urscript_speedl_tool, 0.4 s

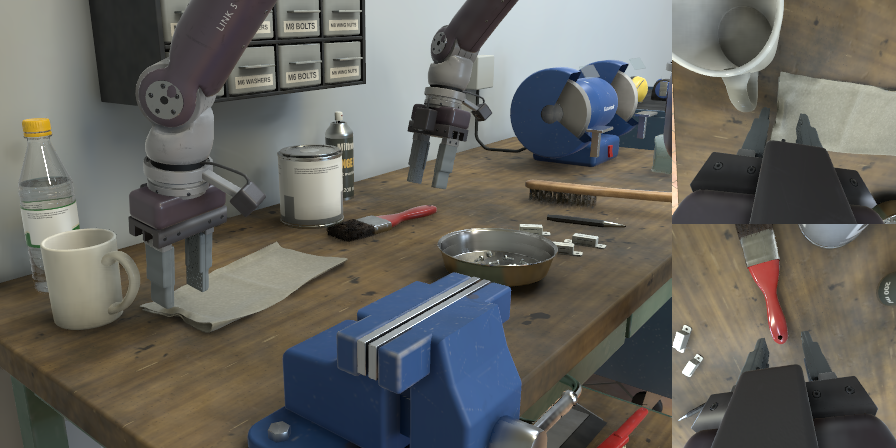R 151 259 1113, -21 96 -17, -62 0 79, 48. L -182 279 696, -11 98 15, 61 -5 79, 40. Camera 319, -1 29 96, 100 2 0

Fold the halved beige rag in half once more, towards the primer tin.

speedl(in_tool([0.000, 0.000, 0.000, 0.00, 0.00, 0.00]), a=5) # right
rq_move(124) # right
speedl(in_tool([-0.005, 0.003, 0.029, 0.00, 0.00, 0.00]), a=5) # left
rq_move(147) # left
